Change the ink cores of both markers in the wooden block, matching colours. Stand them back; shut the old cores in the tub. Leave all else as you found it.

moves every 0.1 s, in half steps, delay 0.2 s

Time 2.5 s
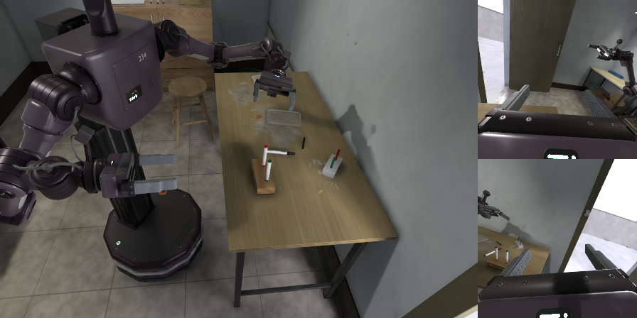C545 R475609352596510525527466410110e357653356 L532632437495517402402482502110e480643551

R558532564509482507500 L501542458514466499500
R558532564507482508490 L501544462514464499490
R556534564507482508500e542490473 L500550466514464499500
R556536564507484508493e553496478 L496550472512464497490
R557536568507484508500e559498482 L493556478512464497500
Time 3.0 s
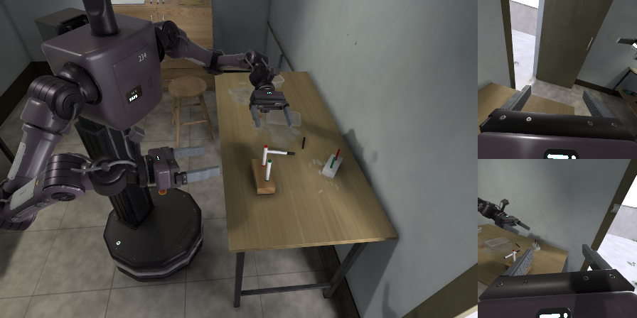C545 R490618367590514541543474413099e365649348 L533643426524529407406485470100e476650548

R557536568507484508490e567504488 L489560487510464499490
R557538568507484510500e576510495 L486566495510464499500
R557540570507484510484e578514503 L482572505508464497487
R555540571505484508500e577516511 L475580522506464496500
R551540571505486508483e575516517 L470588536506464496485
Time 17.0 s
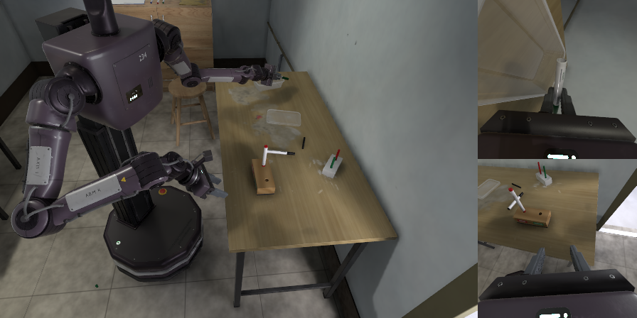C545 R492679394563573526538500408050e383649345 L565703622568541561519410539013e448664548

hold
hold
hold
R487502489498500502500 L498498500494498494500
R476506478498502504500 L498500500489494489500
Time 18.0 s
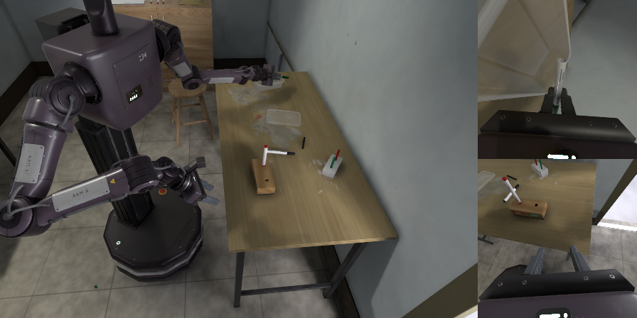C545 R483682386560577523536500407050e375644342 L565703623569540560504415552013e450665545

R462514466499502508500 L498502502485492485500
R462512466496504506500 L496500504485492485500
R462512464496504506500 L496500504485494485500
R462514464499502508500 L496500504487494487500
R462514464499502508500 L496500504487494489500
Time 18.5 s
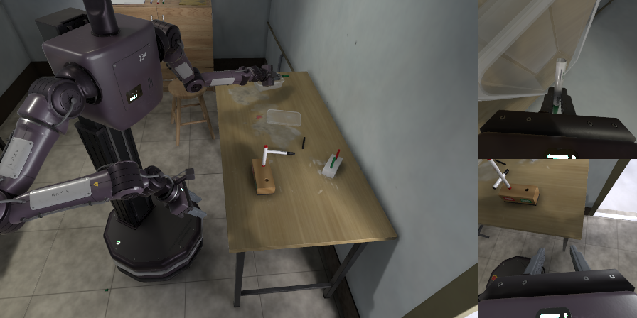C545 R474686377555581519533500406050e365634339 L565704624571539559488424564013e452667542

R462514464496502506500 L496498504487494489500
R462514464496502506500e474456494 L494498506487494489500
R460514465499504508500 L495496508487494489500
R460514465499504508500 L494494506487494489500
R462514466496502506500 L494492506487494487500
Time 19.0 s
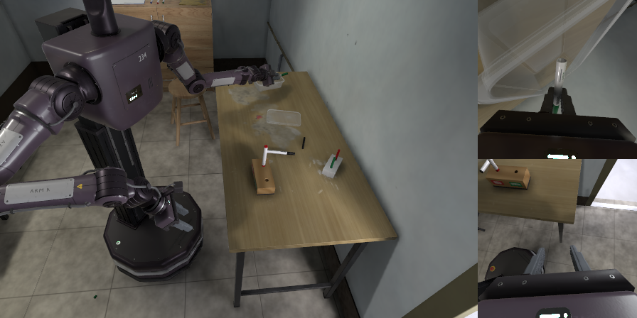C545 R464690367549586516531500405050e358621337 L564705626572538558476434572013e453667541

R462514466496502506500 L494490506485494487500
R462512466498504506500 L495488508485492487500
R462512464498504506500 L495486510485492487500
R462512464499502508500 L493488511483494485500
R462512466499502508500 L493486509483494485500
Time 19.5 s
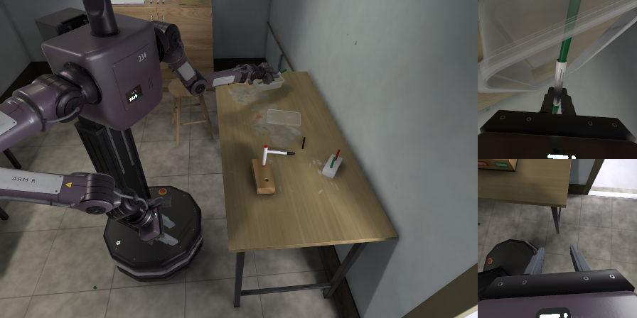C545 R454694358544589513528500404050e360594334 L563702628572538558464448578013e455668539

R466510472498502506500 L494488506487494489500
R472508478498502504500 L494490504491494491500
R485504487 L496494502
L498498502498500498500
hold
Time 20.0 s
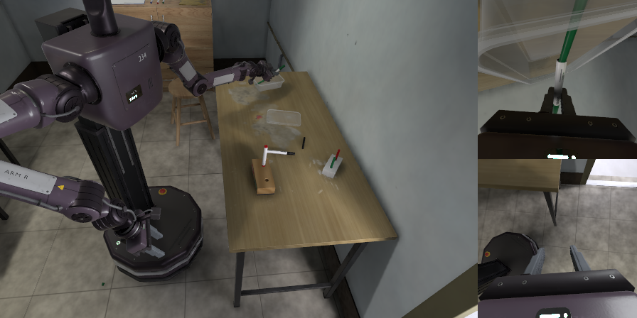C545 R447696351539591511527500404050e361585336 L562700630573537558456461581013e456668538

L498498500
R496500500 L500496500
R494500496498500502500 L512484501
R489500493498498504500 L526472502
R487500491498498506500 L534466504
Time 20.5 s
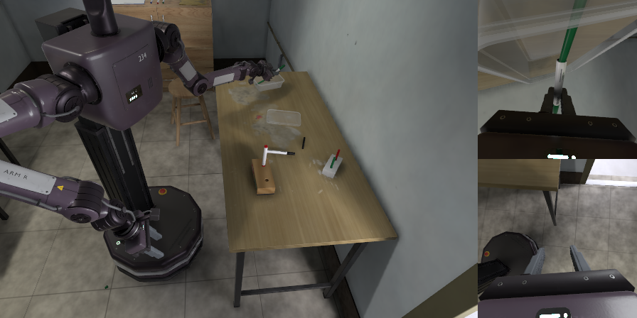C545 R446696351538592511527500404050e361585336 L564698630573537557456461581013e456667538

R485500491498498506500 L534464504
R485500491498498506500 L532462498
R487500491498498506500 L525466490502502502500e520490497
R489498493 L516468473506506504500e503504488
R490500495498500504500 L505472458510510505500e485516485
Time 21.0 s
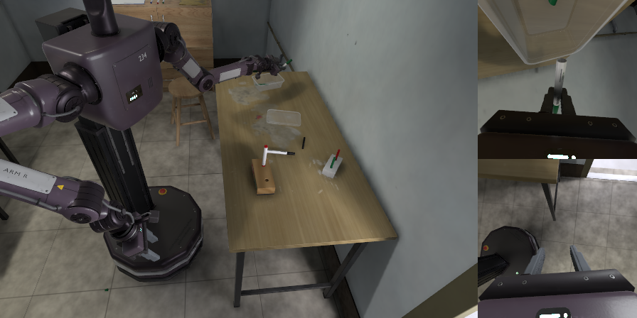C545 R443697349533594510529500404050e362584336 L573689629574537557458460581013e463664540

R490500497 L499476448512512505500
R492500497500498502500 L496474444513514507500
R492498495500498504500 L495470428515516509500
R492498495 L494464412519518509500
R490500495498500504500 L494462402521522511500
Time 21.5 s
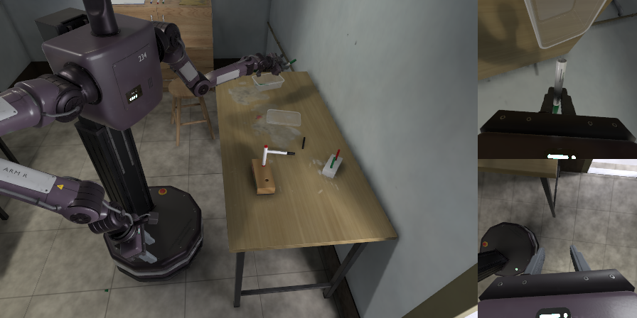C545 R441697347530595510530500404050e362583336 L573683615577536552470448580013e456669536

R489500493498498504500 L491462400523522511500
R490500495498498504500 L489462400523522511500
R492498495 L489462398525522508500
R490498495498500504500 L491464398525522508500
R489500493498498504500 L489466398525524508500
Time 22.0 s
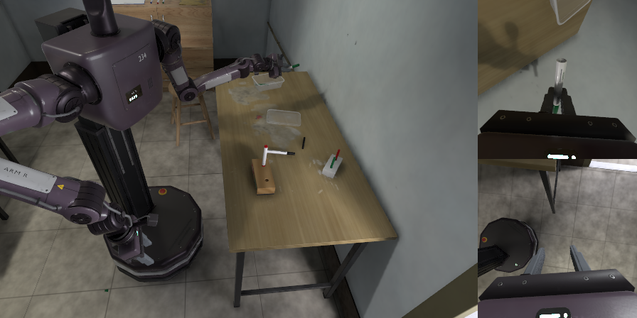C545 R439697346526596509530500405050e363583336 L571673587584534544491430571013e442673532

R491500493498498504500 L489466398525524508500
R490498495498498504500 L489468396527524508500e472498506
R488498495498498504500 L487470397527524508500
R490500495498500504500 L487470397529524508500
R490500495498500506500 L487472397529524508500
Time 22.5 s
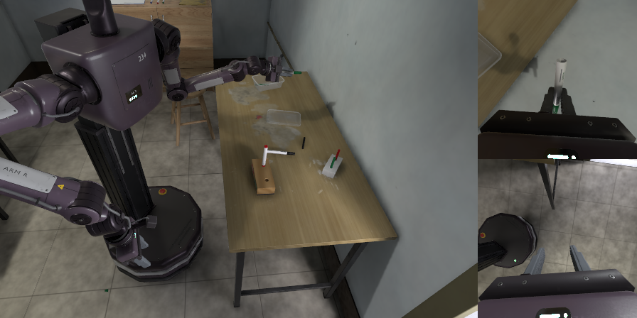C545 R437697344522597508532500405050e363582336 L568664558589532532512415551013e432673534

R490498495498498506500 L485476395531524508500
R487498493498498504500 L485478397532526506500
R487498493498498504500 L485480397532528506500
R487498493498498506500 L483484395532528506500
R487500493498498506500e514494499 L481486393534528504500
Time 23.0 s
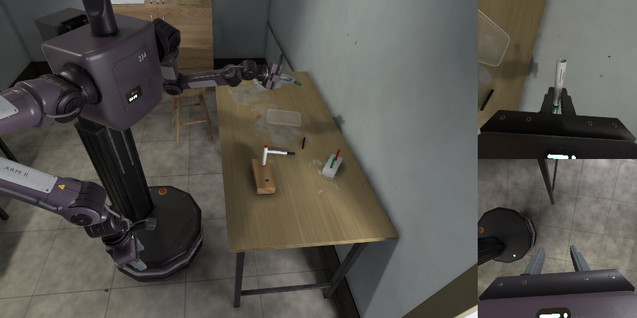C545 R434697342517598506533500406050e364581336 L564658529593530519527406519013e430669542

R487500493496498506500e514492499 L481490393536528504500
R485498491496498506500e510496499 L479492393536530504500
R485498491496498506500 L479496395538530501500e547484517
R485498491496498506500 L477500393540532499500
R485498491499498508500 L475506393542532499500
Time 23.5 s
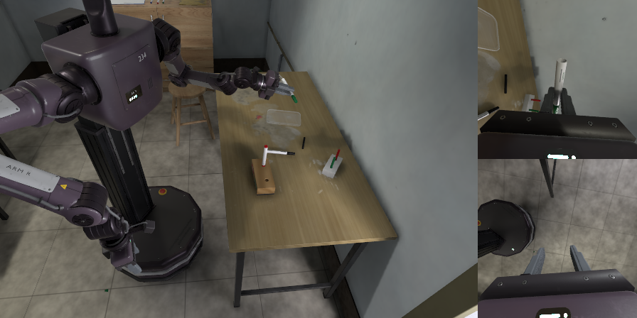C545 R431697339511599504535500406050e366579336 L559656499595530504530407477013e440663550

R483500491499498508500 L473510396544534499500
R483500489497498508500 L473516398546536497500
R481498489495498508500 L471522400546536495500
R481498489497498508500 L470528406544536493500
R483498489497498508500 L468534410544536493500
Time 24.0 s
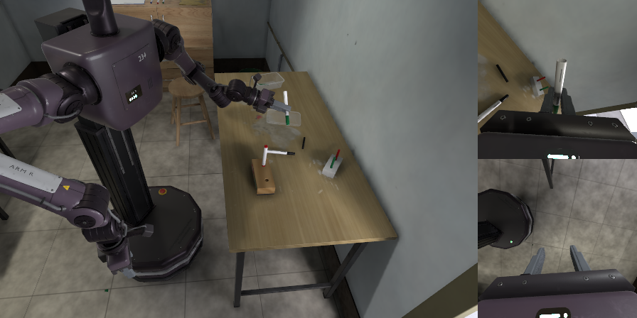C545 R427697336503600501537500407050e369578336 L552659470594530485513426434013e454661549

R483498489497496508500 L466540414546536491500
R481498489497496508500 L467542420543536489500
R481498487497498508500 L467548426543536489500
R481498487495498508500 L467554430543536487500
R483496489495498508500 L467558432541536485500
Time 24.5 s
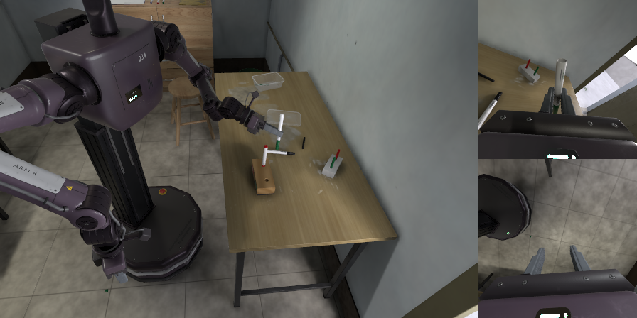C545 R423697332495600498539500408050e372576336 L543671447589532467481461410013e461662544

R483496491497498508500 L468560436537534486500
R486498493499498508500 L472558448531528488500
R488498495498498506500 L479552461523522488500
R492498497 L486546475516516493500
R494498498498500502500 L491536487508508495500
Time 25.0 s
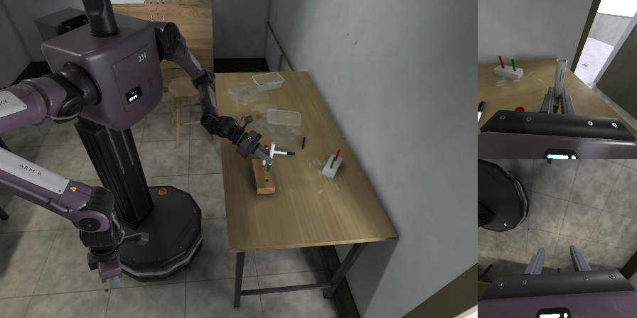C545 R419697329488599495541501409050e375575336 L536688430582534453451497413013e464664539

L494522496
hold
L498500502500500502500
hold
L500498504500500500500
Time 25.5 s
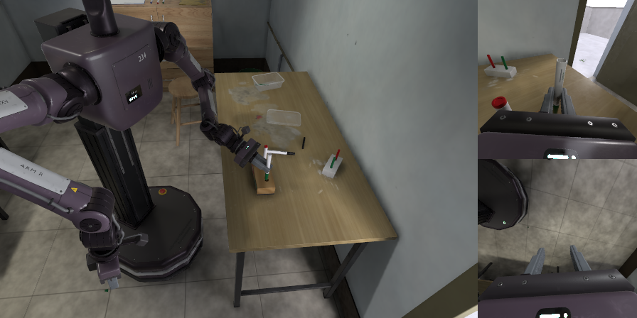C545 R418697329487599495541501409050e375575336 L535693428581534452449500414013e464664538

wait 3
L500500504
R500496504
L500500504
hold
hold
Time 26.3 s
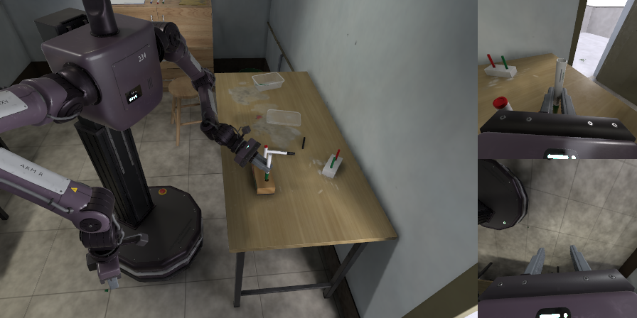C545 R418697329487599495541501409050e375575336 L535693429581534452449500414013e464664538

L502508504
L504520506
L502528506
L500534504
L498534502
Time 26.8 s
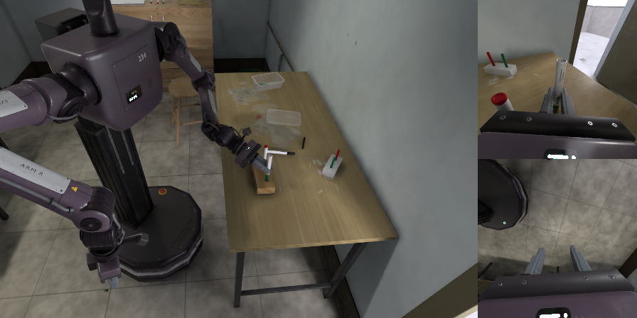C545 R418697329487599495541501409050e375575336 L536697430581534452449500414013e464664538

L498528502500500500523
L498516502
hold
L500500504
hold
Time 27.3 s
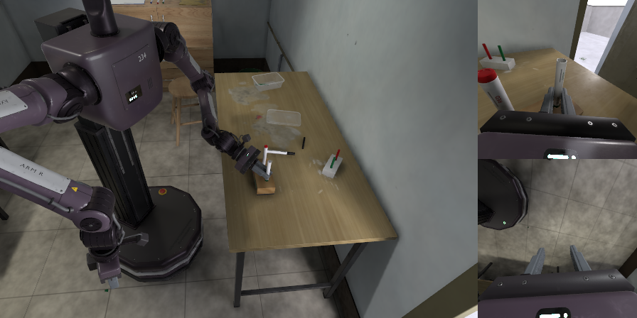C545 R418697329487599495541501409050e375575336 L536703430581534452449500414013e463666536

hold
hold
hold
R502506504503502492496 L487494509
R506516506507508484489 L475488516e485498515
R511522507508512475500 L461484523
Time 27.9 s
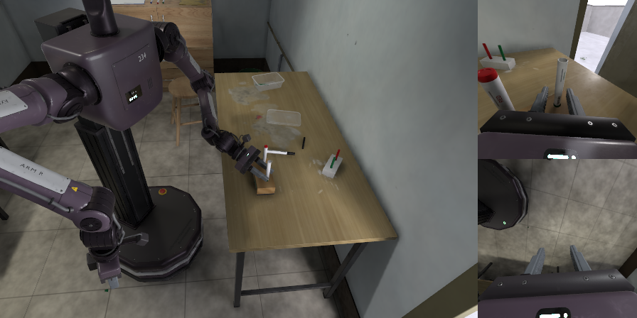C545 R419698329491600497540501408050e374575336 L534702431581534452449500414036e463665537

R514526507510514469485 L456478527
R517528509510516467500 L462474525
R514526507510514467500 L471470518
R514524507508512471500 L483470513
R513526507506512474500 L489468509
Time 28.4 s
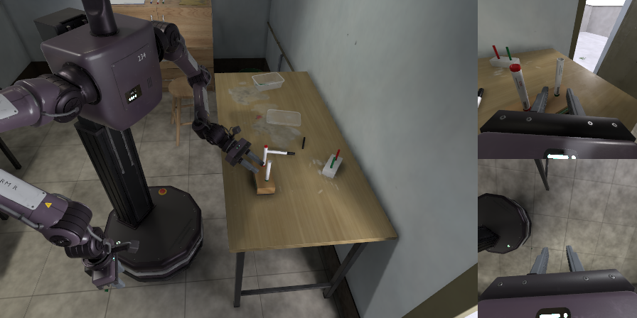C545 R423705331517598505528500404035e362580337 L525696436581534452449500414036e459663544

R511542511506516474500 L496454506500500498500
R509564517504518476500 L502440502500502498500
R502584526503514484500 L506438502500502500500
R496598532500512494500 L506444504500504500500
R492602535498510502500 L508450503500504500500
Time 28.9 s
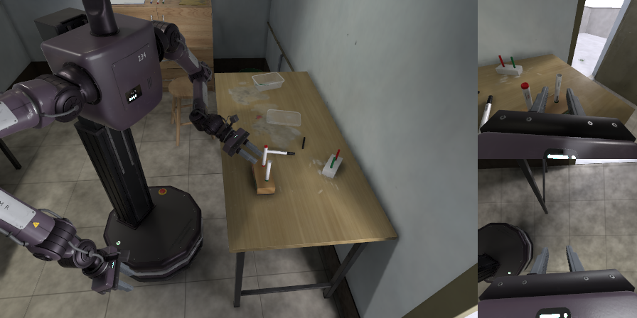C545 R425723335539592506514501401035e358592335 L525682437580534451448500415036e461660547

R488602537499508508500 L510454503500504500500
R486602537499506514500 L510458503
R484602537497506516500 L508462503498504500500
R484600537497504518500 L510464503500504500500
R483600539497504522500 L510466503500504500500
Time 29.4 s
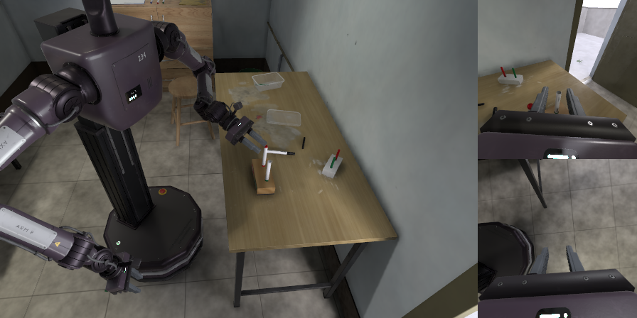C545 R422752345529596502507500400035e354624339 L528670437578534448445500417036e465655551

R483598539497502522500 L508470503500504500500
R482590537497502520500 L506472504500504500500
R486568529499502518500 L506478504500504500500
R491544519499500514500 L504484504
R495522508
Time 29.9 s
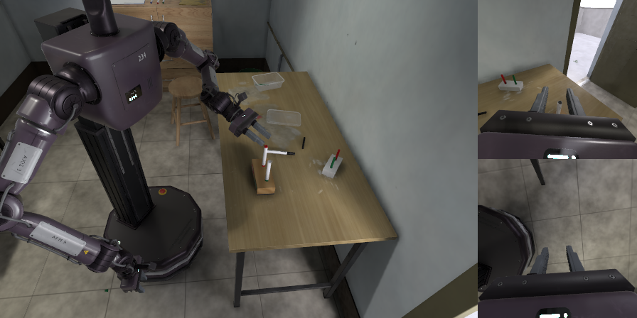C545 R418775353512599501505501400035e361648349 L530664438577534446442500418036e468650554

hold
hold
hold
hold
hold
R500500500
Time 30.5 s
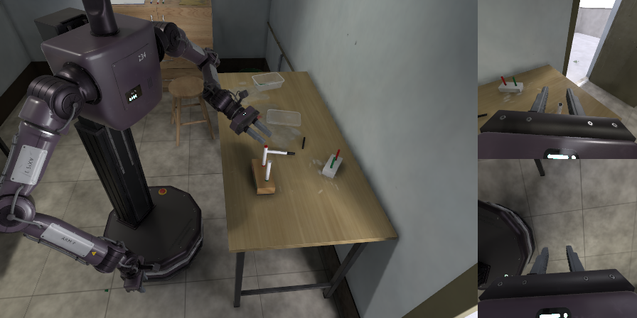C545 R418778354509600501505500400035e362650351 L530663438577534446442500419036e468649555

hold
R500500500
R500498500
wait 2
B498500500
B490500500
B479500500
B469500500
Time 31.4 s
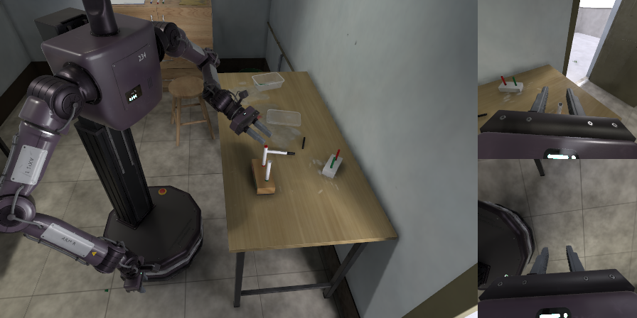C545 R416778355508600501505500400035e361650351 L529663439576535446442500419036e467649555

B459500500
L496498502 B451501500
B444501500
B439500500
B436500501
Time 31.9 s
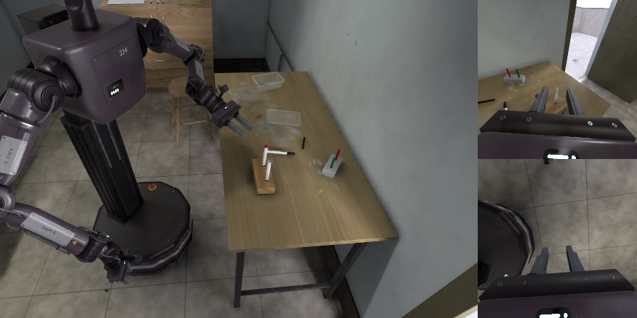C545 R395778365509600501505500400035e340650362 L508663449576535446442500419036e446649566

B434500501
B434501500
B437501500
B440501500
B445500500
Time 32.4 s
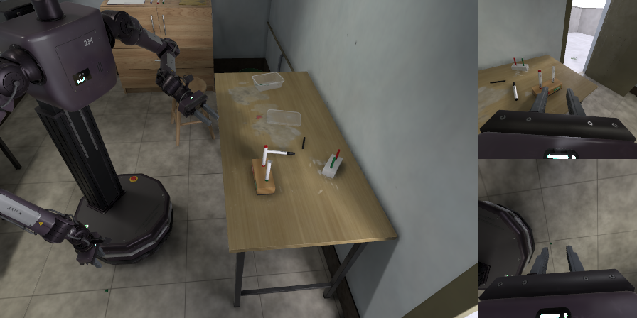C545 R360778383509600501506500400035e308650377 L472663466577534446442500418036e414649582

B453500500
B462500500
B470500500
B480500500
hold
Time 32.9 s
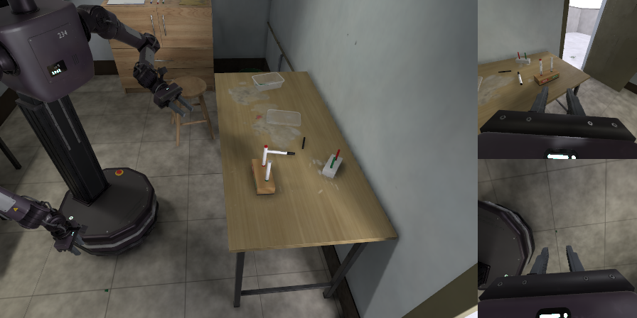C545 R341778392509600501506500400035e286650388 L453663476577534446442500418036e392649592

hold
hold
R500500500
hold
hold
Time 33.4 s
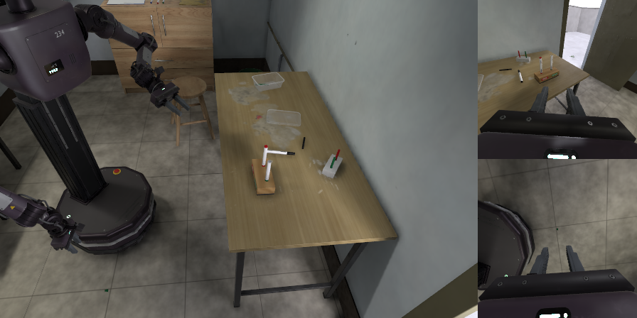C545 R340778392509600501505500400035e285650389 L453663476577535446442500418036e390649593

hold
hold
hold
hold
hold
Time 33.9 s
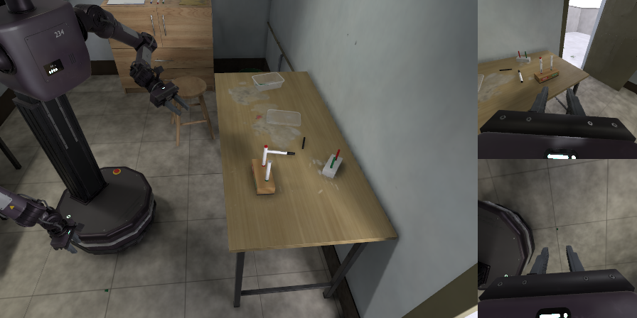C545 R340778392509600501506500400035e284650389 L452663476577534446442500418036e390649593

R498500500 L498502502
R498506500e502508500 L498508502e500508498
R500514502e502516500 L498514502e500516498
R500520502e500524500 L498520500e502524498
R500526500e500528500 L498524500e502530498
R498532500e500534500 L498530502e500534500
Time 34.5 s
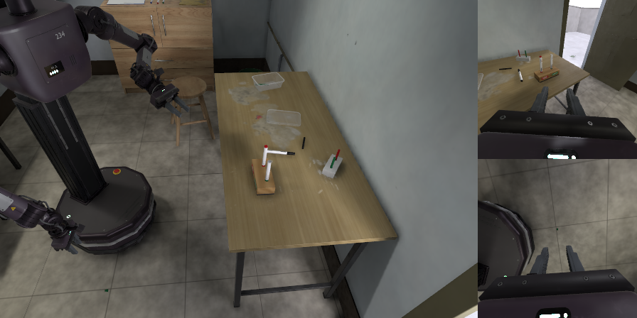C545 R339782392509600501505500400035e284653389 L452667476577535446442500418036e390652593

R500536500e502540500 L498536502e500538500
R500542502e502544502 L498544502e500542498
R500548502e504548504 L500550502e500544498
R498548502e504548504 L500548502e500544498
R498544500e502544502 L498542502e500544498
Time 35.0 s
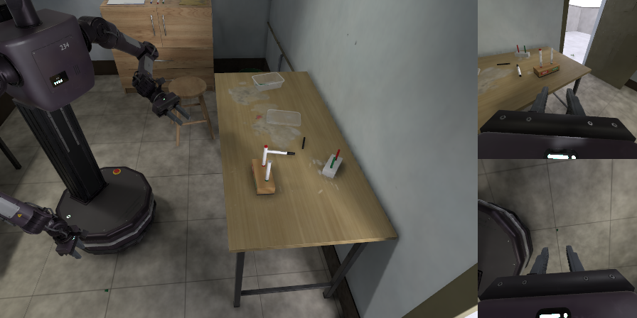C545 R340793393509600501505500400035e285664390 L452678476577535446442500418036e390663593

R498540500e502542500 L498538502e500542498
R500538500e500540500 L498538500e500542498
R500536500e500540500 L498538500e502542498
R500538500e500542500 L500540502e502542500
R500540500e502542500 L500540502e500542500
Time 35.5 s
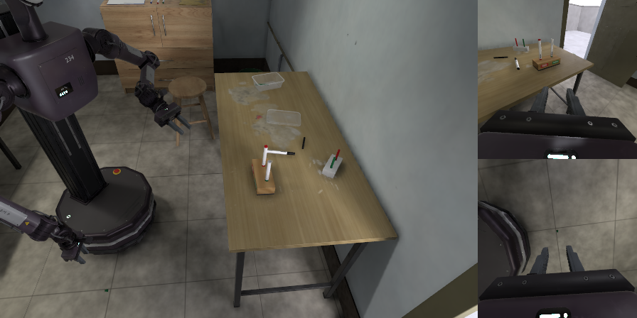C545 R340804393509600501506500400035e285676390 L452689476577534446442500418036e390674593

R498538500e502540500 L498538502e500542500
R498540500e502542500 L498540502e500542498
R498542500e502544502 L498542502e500542498
R500540502e502542502 L498540500e500542498
R500538500e502540500 L498538500e502540498
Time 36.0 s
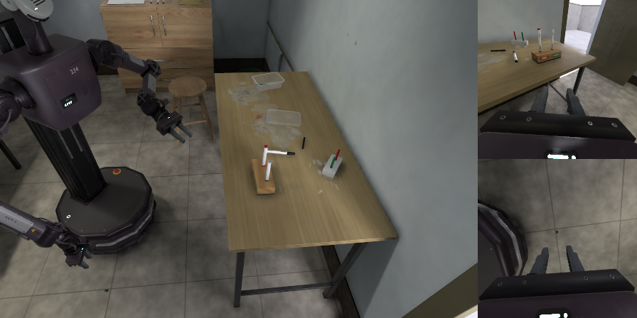C545 R339816392509600501506500400035e285688390 L452701476577534446442500418036e389686593

R500538500e500540500 L500538502e502540500
R500536500e500540500 L500538502e502540500
R500536502e500540500 L498538502e500540500
R500538500e500540500 L498536502e500540500
R498542500e502542500 L498540502e500542498
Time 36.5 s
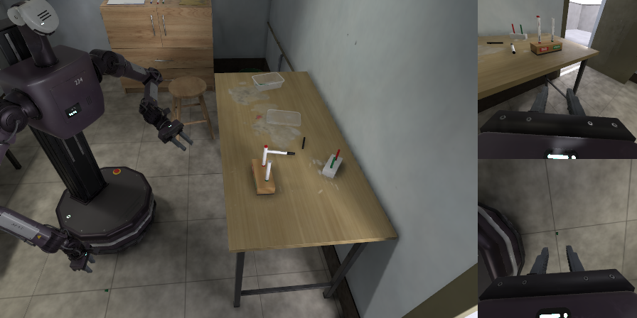C545 R340827392509600501506500400035e285698390 L452712476577534446442500418036e390696593

R498540500e502542500 L498540500e500542498
R500538502e500540500 L498540500e500542498
R500536502e500540500 L500538502e502540500
R500540500e502542500 L500540502e500542500
R500540500e502542500 L500538500e500542498
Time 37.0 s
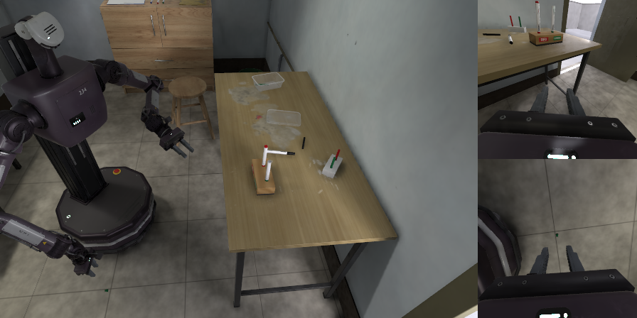C545 R339838393509600501506500400035e285710390 L452723476577534446442500418036e390708593

R500538500e500540500 L498538500e502540498
R498538500e500540500 L498538502e502540500
R498540500e500542500 L498540502e500542500
R500540500e500542500 L498542500e500544498
R500540500e500542500 L500540500e500542498
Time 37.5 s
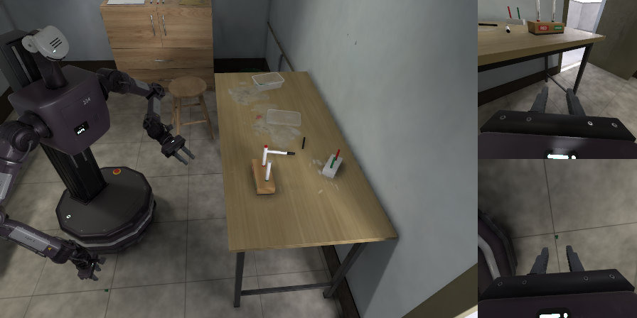C545 R339849393509600501506500400035e285721390 L452734476577534446442500418036e390719593

R500538500e500542500 L500538502e500540500
R500540500e502542500 L498540502e500542500
R500542502e502542500 L498540500e500542498
R500540500e500542502 L500540500e500542498
R500538500e500540500 L500538502e500540500
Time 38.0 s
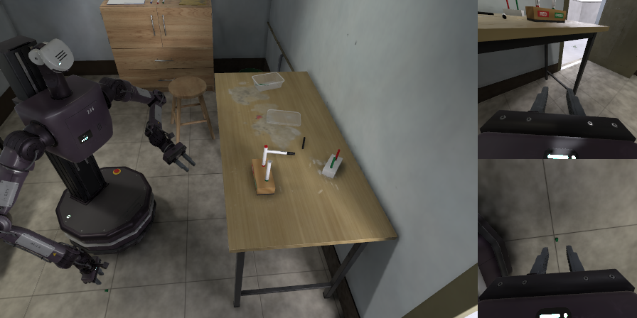C545 R339862393509600501506500400035e285732390 L452747476577534446442500418036e390731593

R500538500e500540500 L498540502e500540500
R500538500e500540500 L498538500e502540500
R498538500e500540500 L500536500e502540500
R498534500e498538498 L500534502e500540500
R500528500e498534496 L498530502e502540500
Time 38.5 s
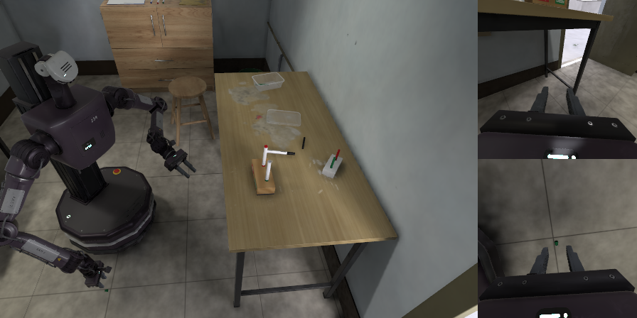C545 R339872392509600501506500400035e285744390 L452757476577534446442500418036e390742593

R500524500e498528496 L498524500e502532500
R500518502e500522498 L498516500e502522500
R500510502e500514500 L498510502e500512500
hold
L500502500
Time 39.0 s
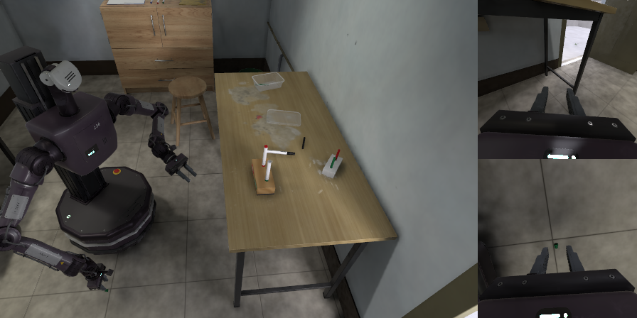C545 R339878393509600501506500400035e284750389 L452763476577534446442500418036e390749593

hold
R500502500
hold
R500502500500500500497
R498518502500500502500
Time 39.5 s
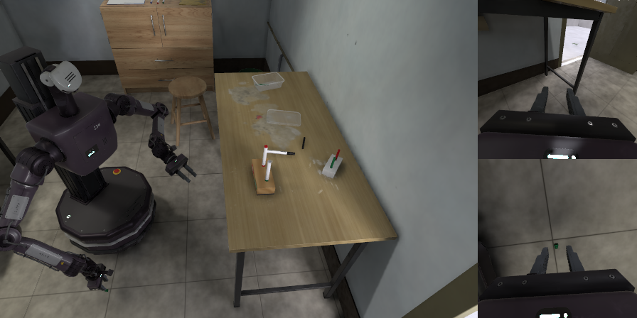C545 R339878393509600501506500400035e284750389 L452763476577534446442500418036e390749593

R496540504500502504500
R494556504498504506500
R492562505499504508494
R492554505498502506500
R494542504498502504500
